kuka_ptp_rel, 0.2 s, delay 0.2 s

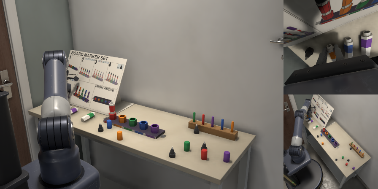R joints -47 67 34 6 84 -130, 472 477 21, -14 0 -99, -7 -100 1, 27. Torso joints 454. Base. Camera -555 -839 693, 74 56 -37, 59 -81 -3

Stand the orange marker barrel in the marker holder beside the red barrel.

PTP_REL {A1 -0.07, A2 -5.03, A3 5.27, A4 -3.44, A5 -2.00, A6 1.49}
GRIP(0.6)
